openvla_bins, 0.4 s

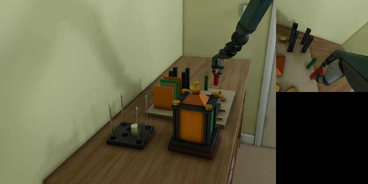R 413 -94 1342, -2 93 36, -32 -35 88, 10, tips 15 29 124, 15 63 125, 7 44 65. Base. Camera 1353, -6 -92 -38

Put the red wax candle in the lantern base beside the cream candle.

86 108 84 127 106 119 0 128 128 128 128 128 128 128 128 128 128 128 128
